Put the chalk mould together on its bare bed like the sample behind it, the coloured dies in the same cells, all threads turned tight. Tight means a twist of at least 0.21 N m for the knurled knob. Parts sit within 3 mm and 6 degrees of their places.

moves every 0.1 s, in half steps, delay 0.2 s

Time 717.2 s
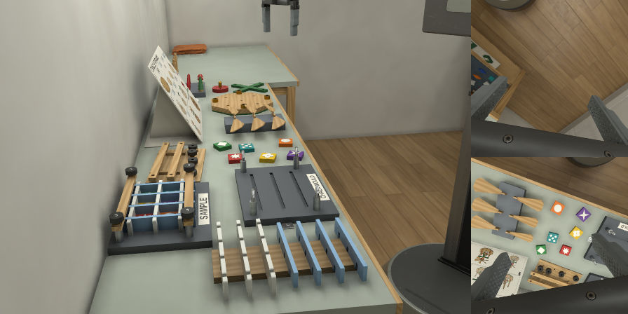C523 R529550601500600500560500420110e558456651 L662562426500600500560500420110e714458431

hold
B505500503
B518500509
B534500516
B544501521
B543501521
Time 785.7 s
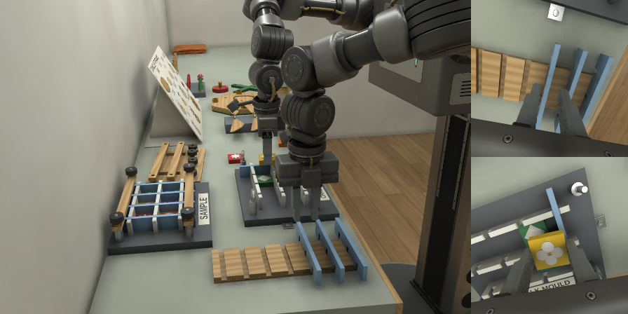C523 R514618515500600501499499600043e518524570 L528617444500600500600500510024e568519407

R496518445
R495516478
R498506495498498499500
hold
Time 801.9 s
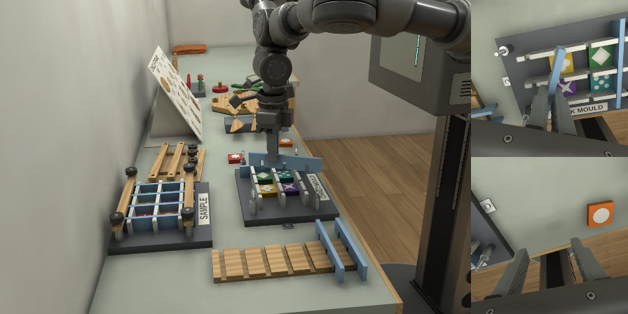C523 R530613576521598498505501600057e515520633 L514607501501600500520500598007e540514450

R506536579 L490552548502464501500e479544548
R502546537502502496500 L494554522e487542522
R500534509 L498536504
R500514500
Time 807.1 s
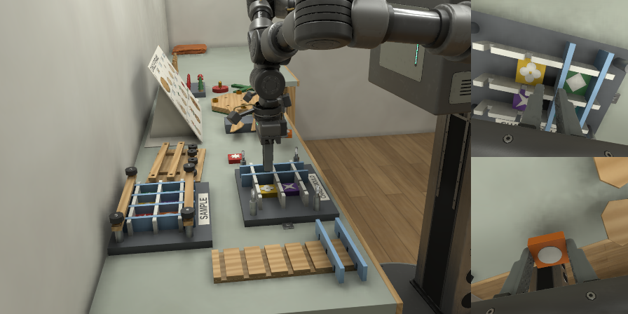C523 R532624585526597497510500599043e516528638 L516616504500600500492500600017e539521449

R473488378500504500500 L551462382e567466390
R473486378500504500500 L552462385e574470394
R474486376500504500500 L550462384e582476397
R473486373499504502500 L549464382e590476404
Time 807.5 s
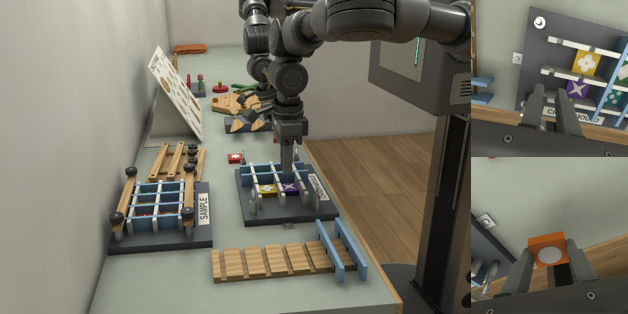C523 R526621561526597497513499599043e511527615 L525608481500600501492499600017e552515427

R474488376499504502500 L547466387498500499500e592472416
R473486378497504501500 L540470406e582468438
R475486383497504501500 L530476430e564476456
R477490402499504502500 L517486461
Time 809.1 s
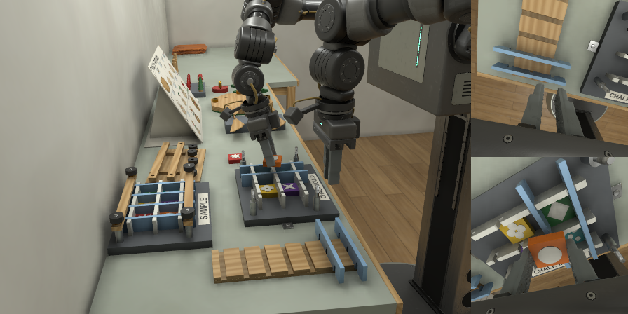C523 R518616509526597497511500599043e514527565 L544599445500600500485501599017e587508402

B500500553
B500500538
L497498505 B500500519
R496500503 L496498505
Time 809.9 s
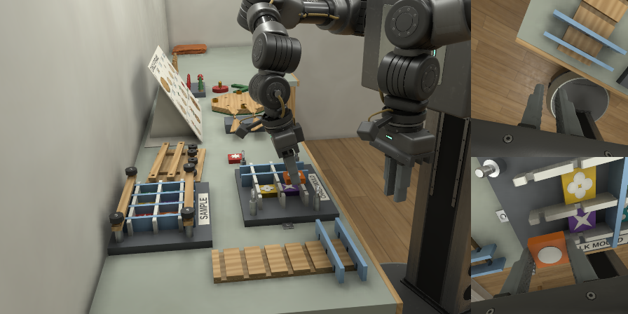C523 R527616488526597502492500600043e512527545 L565599430500600500467500594017e611508396

hold
hold
R500510500
R501520498
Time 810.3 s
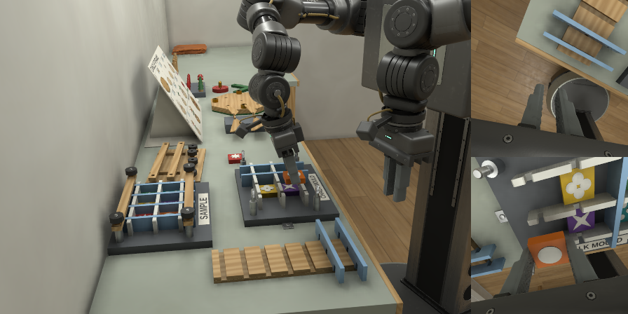C523 R527616488526597502492500600043e512527545 L565599430500600500467500594017e611508396

R501526498
R500522500
R500514500
R500506500
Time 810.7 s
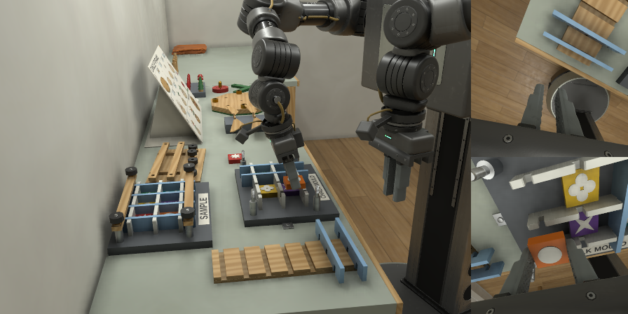C523 R528620488526597502492500600043e512530544 L565599430500600500467500594017e611508396

hold
hold
R499502502
R498506504500498500500
R496510503
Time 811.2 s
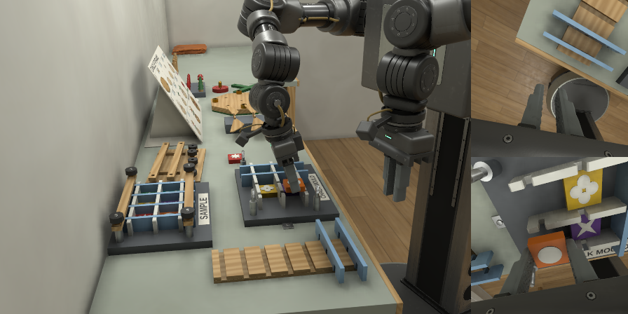C523 R527621488526597502492500600043e512530544 L565599430500600500467500594017e611508396

R497510501
R500510500
R502510501
R500510500
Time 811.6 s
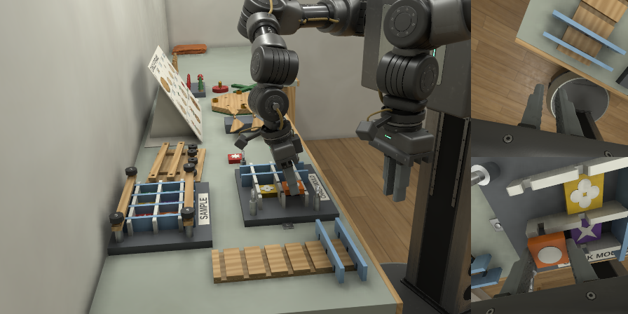C523 R527623488526597503492500600043e512532544 L565599430500600500467500594017e611508396

R500512500
R500512500
R500512500
R500510500
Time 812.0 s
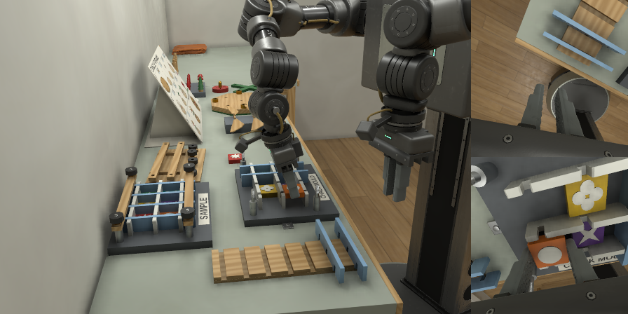C523 R527626488526597503492500600043e512533544 L565599430500600500467500594017e611508396

R500510500
R500510500
R499512502
R499512502
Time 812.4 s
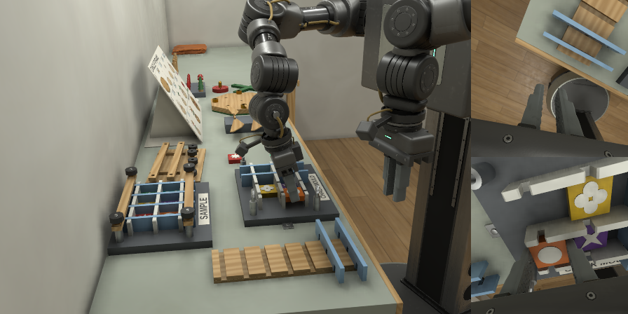C523 R527628488526597503492500600043e513535543 L565599430500600500467500594017e611508396

R500510500
R500510500
R500512500
R500510500
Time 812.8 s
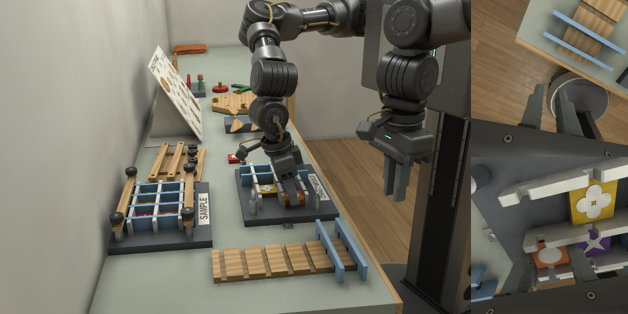C523 R527630488526597503492500600043e513537543 L565599430500600500467500594017e611508396

hold
hold
R500502500498500499540
R500502500498500499540
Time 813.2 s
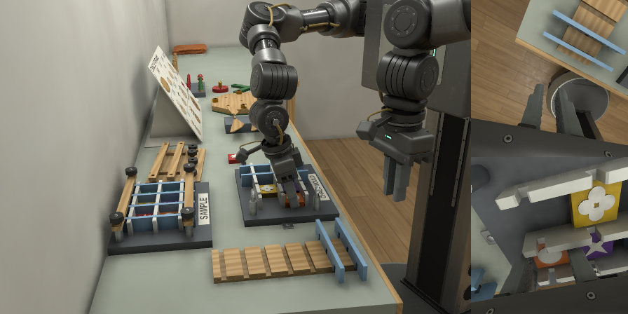C523 R527631488526597503492500600043e513537543 L565599430500600500467500594017e611508396

R500500500500500500540
R500498500500500500529
hold
hold
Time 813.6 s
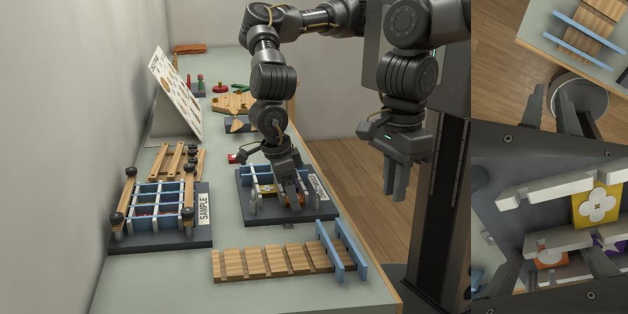C523 R527631488526597502492500600090e513538543 L565599430500600500467500594017e611508396

hold
hold
R500500500500500500491
hold
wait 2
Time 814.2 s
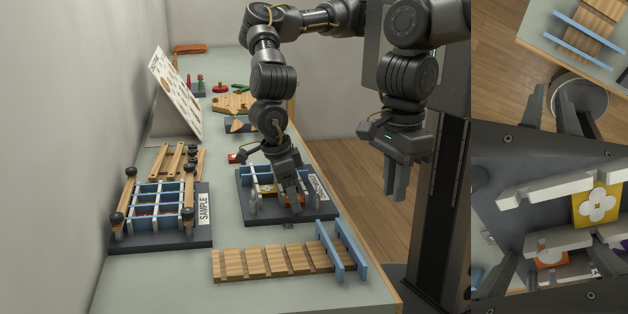C523 R527631488526597502492500600084e513538543 L565599430500600500467500594017e611508396

R501486503
R502462501
R495434511499500502500
R486414533500500504500
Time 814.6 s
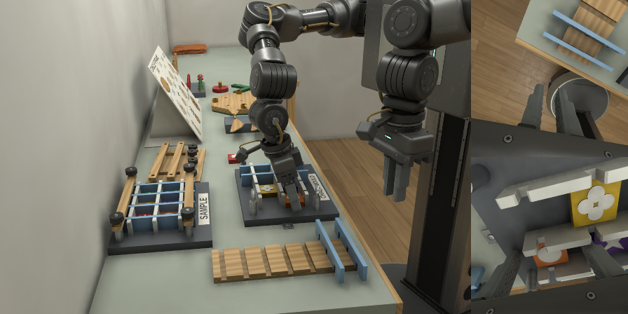C523 R527628488526597502492500600082e512535544 L565599430500600500467500594017e611508396

R471418564499500506500
R458448595500500509500e460444590
R451478614500500509475e457464606
R445492622499500511500
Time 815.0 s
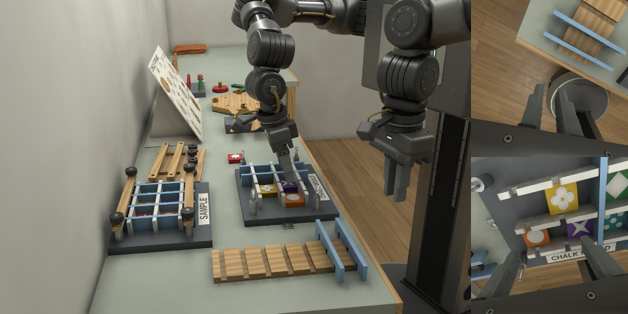C523 R522614499522598501492501600082e506524556 L565599430500600500467500594017e611508396

R445498622499500511500
R446500623501500512500
R447502621501500512500
R445500620500500513500e489486613
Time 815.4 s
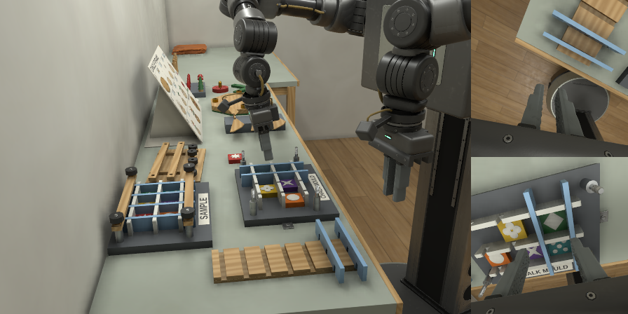C523 R511613523514599501492501600057e499520580 L565599430500600500467500594017e611508396

R445500622498500513500e496486616
R446500623499500511500
R449506618499500511500
R453518609501500512500
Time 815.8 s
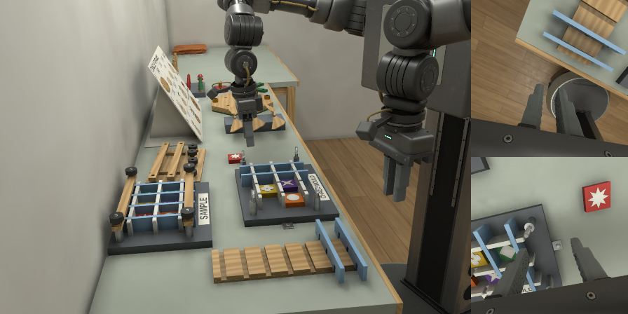C523 R500613547506600500492501600057e498518603 L565599430500600500467500594017e611508396

R465532581500500509500
R481544544
R492540516
R497522501502500501500
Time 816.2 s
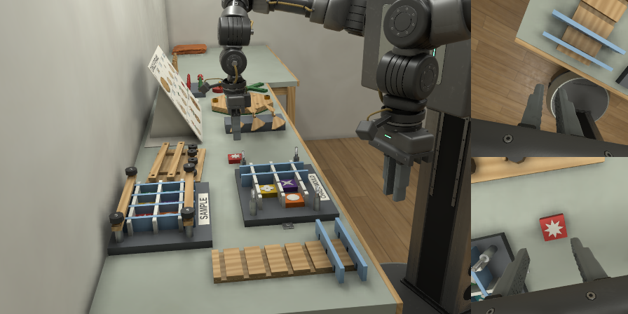C523 R493619564500600499492501600057e499522619 L565599430500600500467500594017e611508396

hold
hold
hold
R501518503
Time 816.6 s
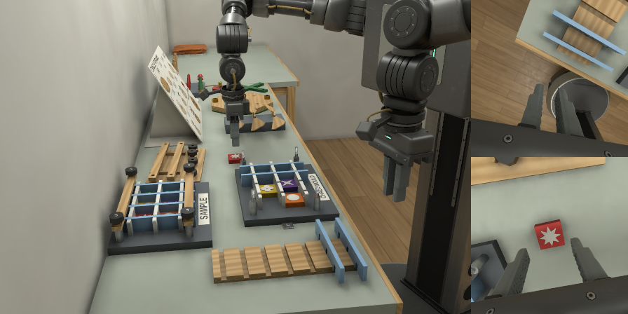C523 R493621564500600500492500600057e499524618 L565599430500600500467500594017e611508396

R500538500e495516491
R502552501
R500552500
R502548501
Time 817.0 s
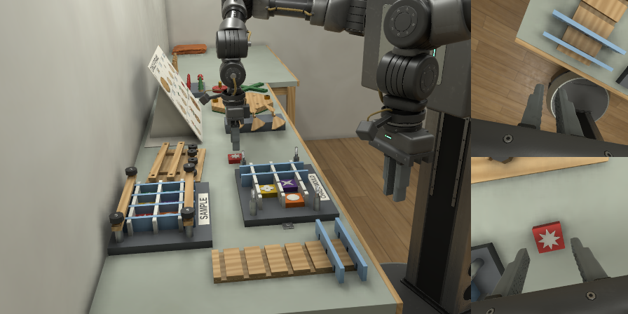C523 R493628565500600500492500600057e498527617 L565599430500600500467500594017e611508396

R500538500
R500522500
hold
hold
